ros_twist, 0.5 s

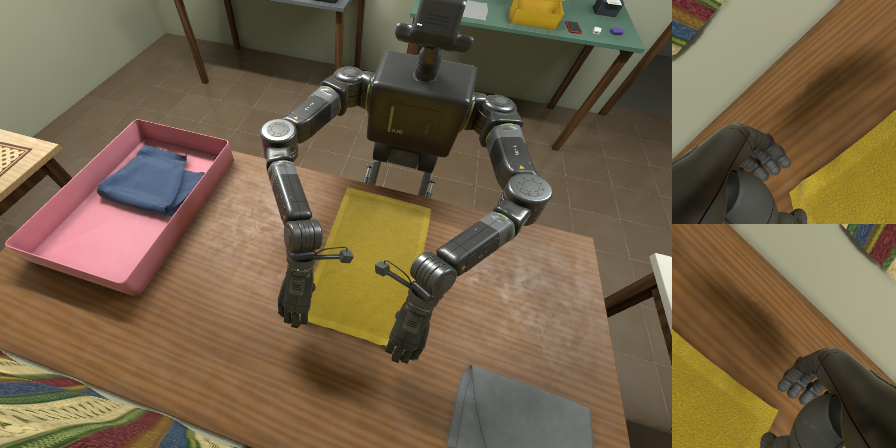R 707 -133 68, -11 0 -99, 99 12 -11, 47, tips 15 16 125, 21 78 125, 4 78 125, -13 78 122, -28 80 109. L 708 102 68, -11 0 -99, -99 9 11, 46, tips 15 -16 124, 21 -77 126, 4 -77 125, -13 -77 122, -27 -80 110. Base. Camera 972 16 870, -55 -16 -82, -31 95 2

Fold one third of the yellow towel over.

right_twist: {linear: {x: -0.003, y: 0.009, z: -0.058}, angular: {x: -0.01, y: -0.13, z: -0.10}}
right_gripper: {position: 0.047}
right_thumb: {thumb_x: 0.000, thumb_y: 0.000, thumb_z: 0.000}
right_index: {index_x: 0.000, index_y: 0.000, index_z: 0.000}
right_middle: {middle_x: 0.000, middle_y: 0.000, middle_z: 0.000}
right_ring: {ring_x: 0.000, ring_y: 0.000, ring_z: 0.000}
right_little: {little_x: 0.000, little_y: 0.000, little_z: 0.000}
left_twist: {linear: {x: -0.004, y: 0.001, z: -0.059}, angular: {x: 0.02, y: -0.12, z: 0.05}}
left_gripper: {position: 0.046}
left_thumb: {thumb_x: 0.000, thumb_y: 0.000, thumb_z: 0.000}
left_index: {index_x: 0.000, index_y: 0.000, index_z: 0.000}
left_middle: {middle_x: 0.000, middle_y: 0.000, middle_z: 0.000}
left_ring: {ring_x: 0.000, ring_y: 0.000, ring_z: 0.000}
left_little: {little_x: 0.000, little_y: 0.000, little_z: 0.000}
cmd_vel: {linear: {x: 0.000, y: 0.000}, angular: {z: 0.000}}
